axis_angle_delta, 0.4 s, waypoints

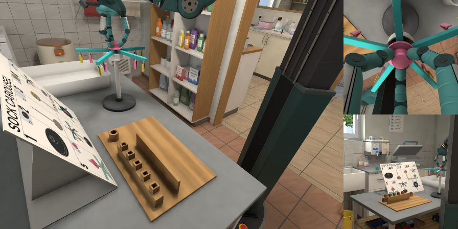R 619 -19 270, 0 0 -100, -38 -93 0, 24, tips 0 -20 152, 17 10 152, -18 10 152. Base. Camera 378 701 449, -1 -83 -56, -99 -5 9

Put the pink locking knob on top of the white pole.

position: 0.0 0.0 -0.1; rotation: 0.00 0.00 -1.00 43.6; gripper: 0.9; thumb: 0.0 0.9 -0.3; index: -1.2 -0.6 -0.6; middle: 1.2 -0.6 -0.6
base: 0.0 0.0 0.0
